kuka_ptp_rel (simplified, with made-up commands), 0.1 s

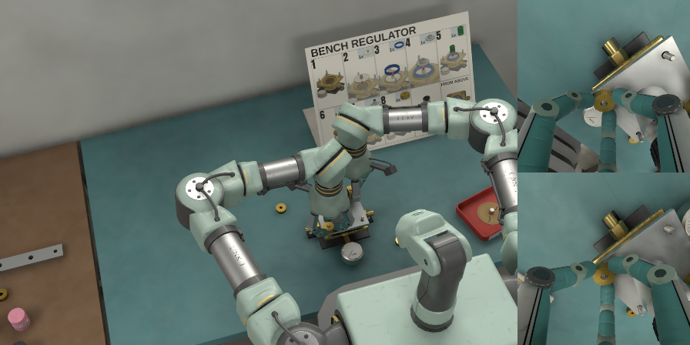R joints 95 17 -97 88 -117 102 109, 522 -43 83, 0 0 -100, -34 94 0, 22, tips 0 -19 145, 19 4 145, -13 13 145. L joints 95 20 -97 108 -118 101 47, 439 40 84, 0 0 -100, 99 -17 0, 22, tips 0 19 145, 12 -14 145, -19 -3 145. Torso joints 296. Base. Camera -473 340 1523, 61 -10 -79, -26 -96 -7

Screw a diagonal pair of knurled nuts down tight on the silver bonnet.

R: PTP_REL {A1 0.22, A2 0.11, A3 -0.29, A4 0.16, A5 0.38, A6 -0.32, A7 -2.72}
R: GRIP(25.9)
L: PTP_REL {A1 -0.31, A2 0.13, A3 0.46, A4 0.33, A5 -0.52, A6 0.28, A7 2.96}
L: GRIP(24.5)
L: SET_thumb({thumb_x 0.0, thumb_y 0.3, thumb_z -0.9})
